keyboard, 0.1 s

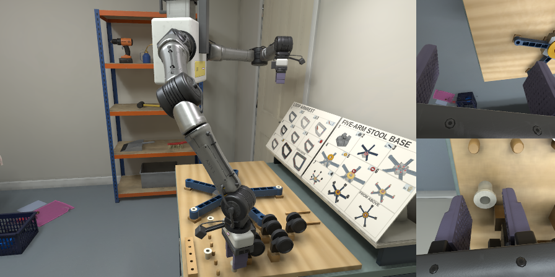R 82 526 589, 0 100 0, -32 0 95, 36. L 362 94 1327, 0 100 0, -20 0 -98, 94. Base. Camera 1406, 0 29 96, 100 -1 0

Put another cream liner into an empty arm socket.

R> f3
